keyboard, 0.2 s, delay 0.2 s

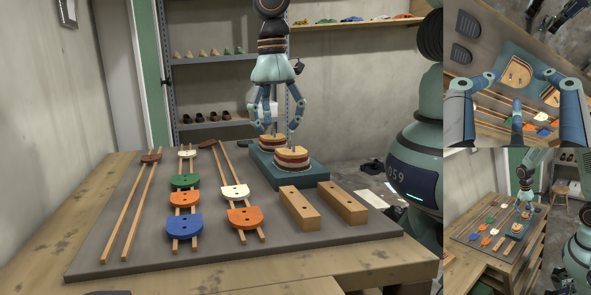R 107 133 628, 0 100 0, 13 0 -99, 66, tips 0 -41 146, 36 21 147, -36 20 146. Base. Camera 229, -2 28 96, 100 7 0

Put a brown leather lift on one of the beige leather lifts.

> a31 r5 w23 i1 e12 l2 x1
